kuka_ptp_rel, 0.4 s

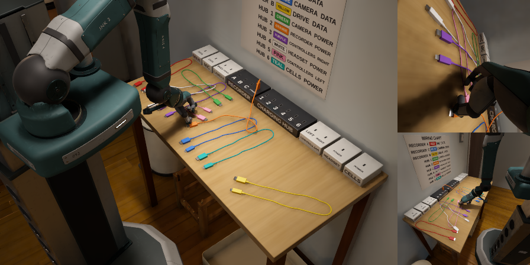R joints -91 61 124 -48 -37, 59 457 2, 36 21 -91, -50 86 0, 16, tips 16 25 106, 17 70 108, 7 43 74. Torso joints 699. Base. Camera 781 -290 897, -50 53 -68, 76 65 -5

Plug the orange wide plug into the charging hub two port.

PTP_REL {A1 0.93, A2 -1.43, A3 0.03, A4 5.09, A5 12.56}
GRIP(18.0)
SET_thumb({thumb_x 1.2, thumb_y -0.7, thumb_z -0.6})
